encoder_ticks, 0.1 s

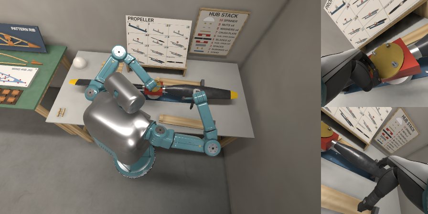R joints 77 69 -39 126 79 -89 36, 451 -289 293, 0 0 -100, 97 26 0, 96, tips 15 -22 118, 21 115 118, 4 117 120. L joints 123 7 -114 115 87 -95 152, 422 69 171, -1 0 -100, -65 -76 1, 1, tips 18 -35 105, 18 -58 107, 7 -43 71. Torso joints 276. Base. Camera -155 -367 1199, 42 23 -88, 55 -83 4
2923,2839,1602,3483,2947,1034,2452,96,15,-22,118,21,115,118,4,117,120,3448,2129,754,3354,3041,970,3775,1,18,-35,105,18,-58,107,7,-43,71,276,0,0,2048

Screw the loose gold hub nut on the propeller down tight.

2924,2838,1602,3482,2947,1033,2452,96,15,-23,118,21,115,118,4,117,120,3466,2187,741,3445,2920,1046,3624,0,19,-42,102,20,-51,103,7,-43,69,275,0,0,2048
